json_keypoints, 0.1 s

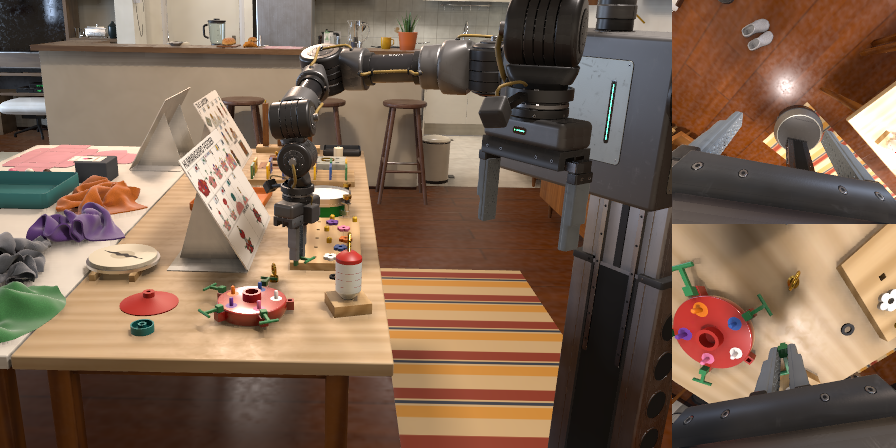R 462 -392 96, 1 0 -100, -87 -48 0, 12. L 544 295 370, 0 0 -100, 0 -100 0, 110. Base. Camera 1104 793 597, -50 -81 -31, -85 52 2
{"right": {"points": [461.2, -391.2, 215.6, 475.9, -384.0, 95.6, 447.9, -399.5, 95.5]}, "left": {"points": [543.7, 295.1, 489.7, 543.7, 230.1, 369.7, 543.7, 360.1, 369.6]}, "base": [0.0, 0.0, 0.000]}

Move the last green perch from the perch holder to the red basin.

{"right": {"points": [486.2, -357.4, 214.7, 493.6, -350.4, 94.7, 480.3, -365.3, 94.7]}, "left": {"points": [543.9, 295.3, 489.5, 543.7, 230.2, 369.6, 543.7, 360.2, 369.4]}, "base": [-0.1, 0.0, 0.000]}
